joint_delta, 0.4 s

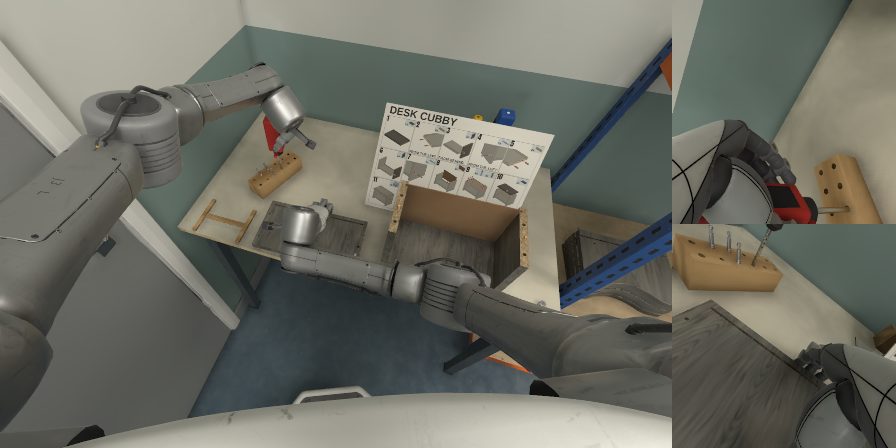R joints 34 6 -65 70 -3 -78 92, 609 18 806, -3 1 -100, 94 -35 -3, 104, tips 6 -38 116, 25 137 118, 6 136 118, -12 136 116. L joints 77 17 -87 34 -127 44 -157, 837 90 957, 15 45 -88, -92 39 4, 35, tips 14 -24 134, 26 -75 136, 6 -75 135, -11 -73 131. Torso joints 887. Base. Head -5 56. Camera 127 -6 1574, 56 -5 -83, -9 -100 0

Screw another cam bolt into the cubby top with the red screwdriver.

R498500496499491502506500t498508505i500499500m501499501r500499501 L491487500476498485495485t503451478i496528489m500517494r501506498 B500500500
